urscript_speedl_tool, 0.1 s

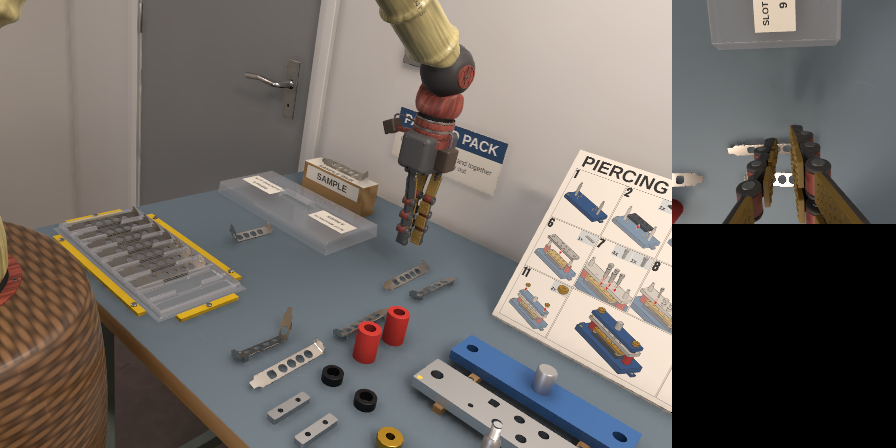R 190 409 888, -1 100 0, 67 1 74, 13. Base. Camera 485, 7 42 90, 99 -16 0

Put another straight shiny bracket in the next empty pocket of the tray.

speedl(in_tool([-0.066, 0.102, 0.004, 0.05, 0.01, 0.00]), a=5)
rq_move(230)
set_base([0.000, 0.000, 0.00])
